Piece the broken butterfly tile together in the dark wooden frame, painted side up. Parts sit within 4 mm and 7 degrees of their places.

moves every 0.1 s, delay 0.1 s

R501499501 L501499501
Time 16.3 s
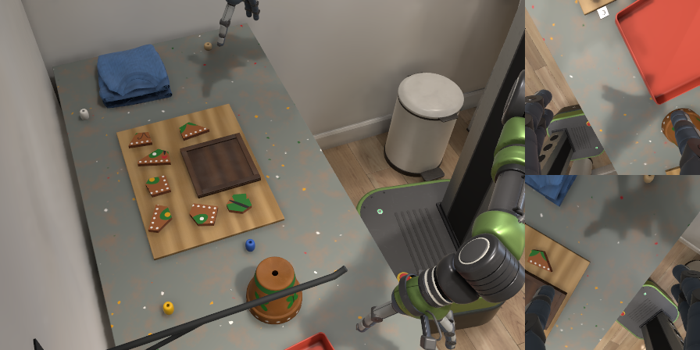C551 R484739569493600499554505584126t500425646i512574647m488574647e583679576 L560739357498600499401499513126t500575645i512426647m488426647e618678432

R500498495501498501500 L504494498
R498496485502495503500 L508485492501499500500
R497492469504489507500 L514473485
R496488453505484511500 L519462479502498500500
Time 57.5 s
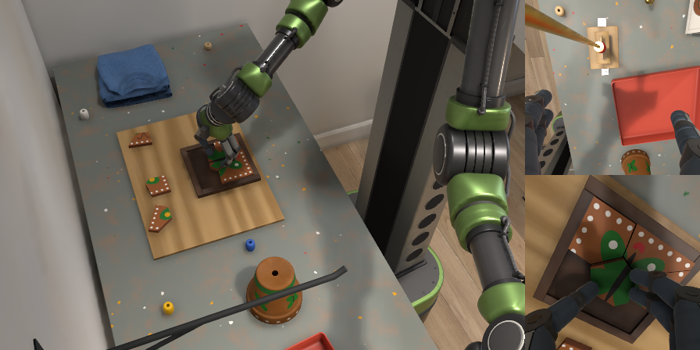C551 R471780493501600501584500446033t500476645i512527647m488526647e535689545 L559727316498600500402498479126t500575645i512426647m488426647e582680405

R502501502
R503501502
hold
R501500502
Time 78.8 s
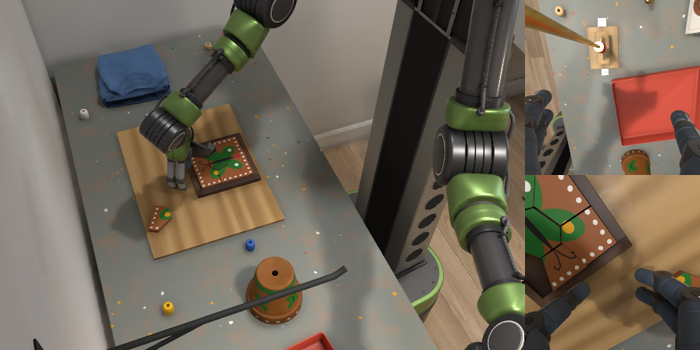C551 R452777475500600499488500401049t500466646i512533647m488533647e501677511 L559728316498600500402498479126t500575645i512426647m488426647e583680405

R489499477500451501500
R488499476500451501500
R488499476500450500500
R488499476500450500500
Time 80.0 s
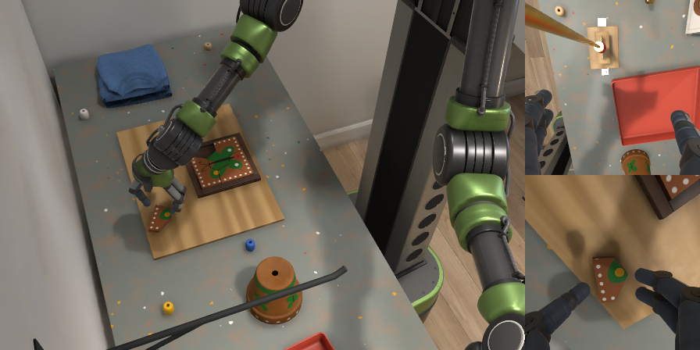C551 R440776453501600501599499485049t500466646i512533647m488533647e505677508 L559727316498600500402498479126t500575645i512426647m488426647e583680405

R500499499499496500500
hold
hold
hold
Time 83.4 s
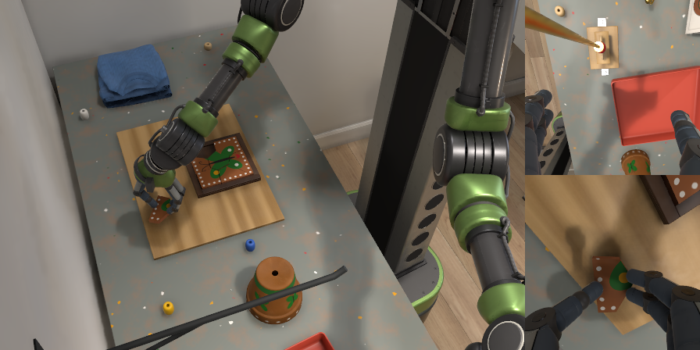C551 R441778455500600500598500482025t500481645i512524647m488522647e505678509 L559728315498600500402498479126t500575645i512426647m488426647e583680405

R528494564500538500500
R529497568500541500500
R529499568500542500500
R529500567500542499500
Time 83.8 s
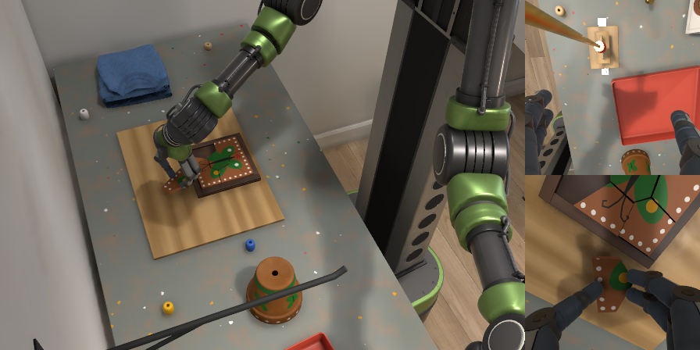C551 R450776475500600499583500444025t500481645i512524647m488522647e516685524 L559727316498600500402498479126t500575645i512426647m488426647e583680405

R528500563500539499500
R525500558500535499500
R520502546501528500500
R514504534501520500500
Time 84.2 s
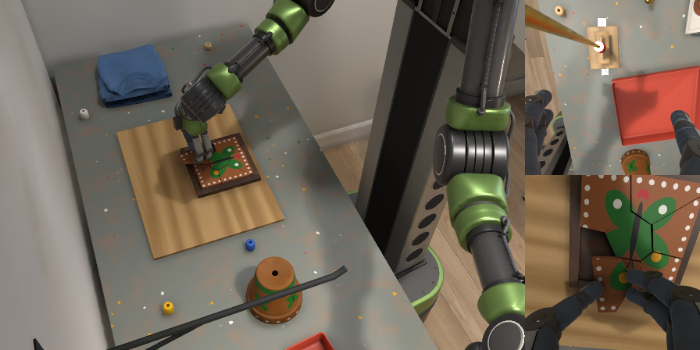C551 R460776497500600498548499412025t500481645i512524647m488522647e527688538 L559727316498600500402498479126t500575645i512426647m488426647e582680405

R508506519501511500500
R504506509
R502505503
hold
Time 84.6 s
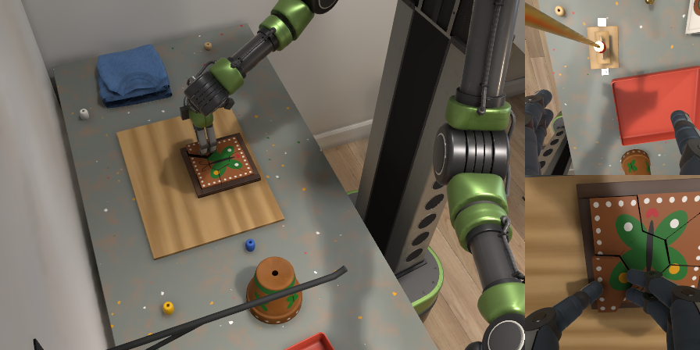C551 R462778502500600499539499408025t500481645i512524647m488522647e529689539 L559727316498600500402498479126t500575645i512426647m488426647e582680405

hold
hold
R499501502
R498502502500501500500
R498504501
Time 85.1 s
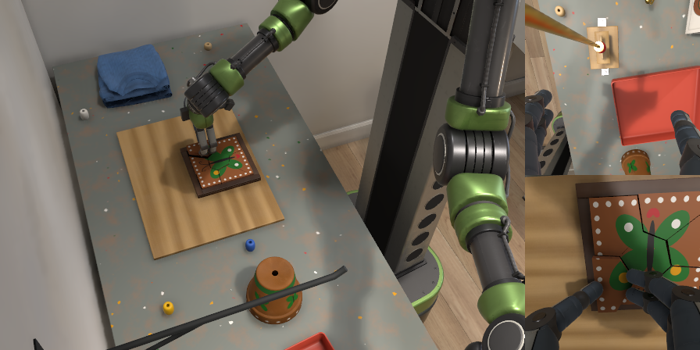C551 R462778502500600499539500408025t500481645i512524647m488522647e529689539 L559727316498600500402498479126t500575645i512426647m488426647e582680405

R499505501
R500504501
R500503501
R502501500
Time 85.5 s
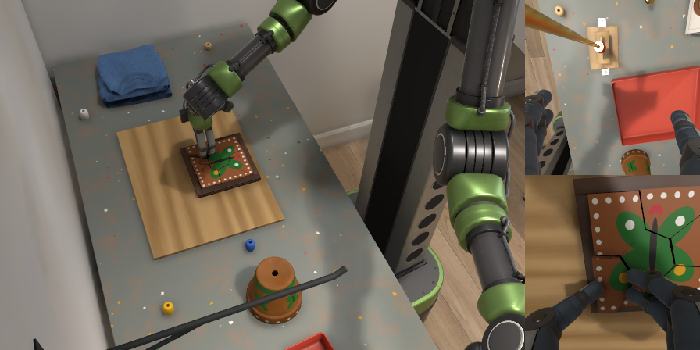C551 R462780502500600500538500408025t500481645i512524647m488522647e528688538 L559728316498600500402498479126t500575645i512426647m488426647e582680405

R503501500499500500500
R503500500
hold
R501501501
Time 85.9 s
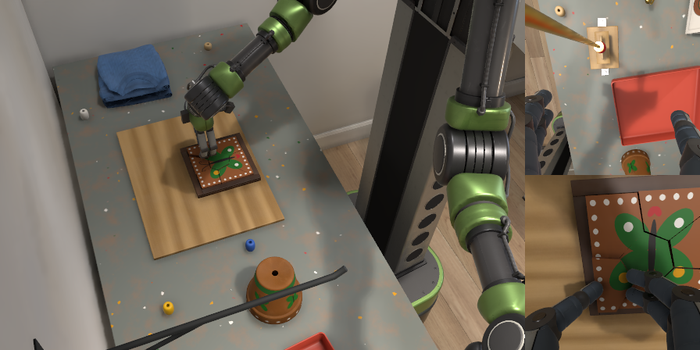C551 R462780501500600499538499408025t500481645i512524647m488522647e528688538 L559727316498600500402498479126t500575645i512426647m488426647e582680405

R501502501
hold
R500501501
hold
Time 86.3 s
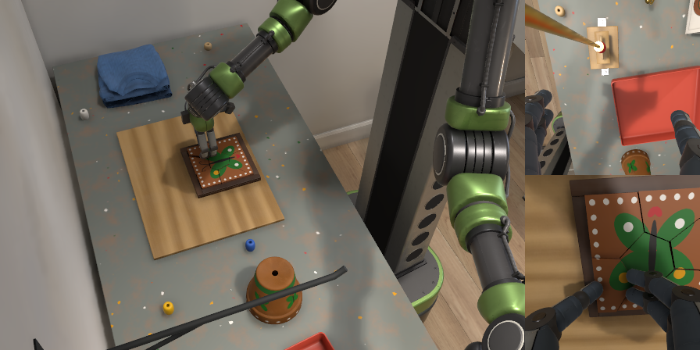C551 R462781501500600499538499408025t500481645i512524647m488522647e528688538 L559727316498600500402498479126t500575645i512426647m488426647e582680405

hold
R500500501
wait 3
Rt500518492i500485495m500484494
Rt500508496i500492497m500492497
Rt500496500i500500499m500501499
Rt500492501i500503500m500505500
Rt500491501
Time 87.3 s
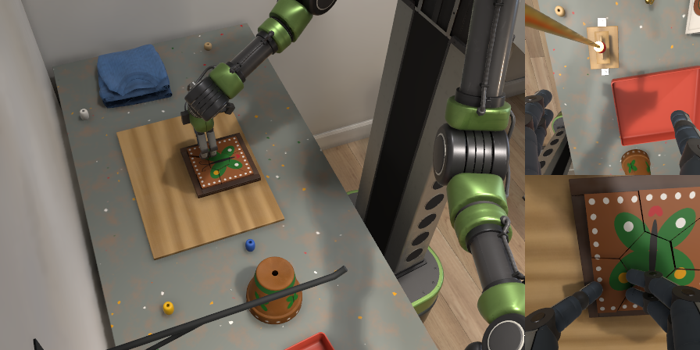C551 R462781501500600499538499408026t500480644i512523646m488521646e527688538 L559727316498600500402498479126t500575645i512426647m488426647e582680405

Rt500494501
hold
hold
R500498501
R500496501
